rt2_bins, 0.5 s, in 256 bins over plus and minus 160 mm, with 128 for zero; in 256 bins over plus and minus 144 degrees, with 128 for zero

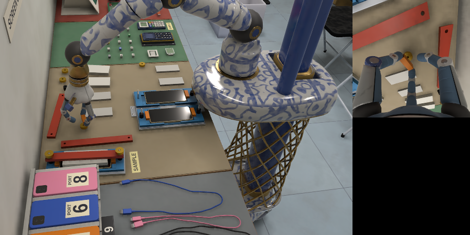R 632 96 46, 7 1 -100, 65 -76 4, 39, tips 0 -30 146, 20 11 144, -25 16 147. Base. Camera 545 1066 892, -19 -73 -66, -98 19 7

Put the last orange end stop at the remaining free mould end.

0 80 104 137 128 128 157 213 128 128 128 128 128 128 127 127 128 128 128 128
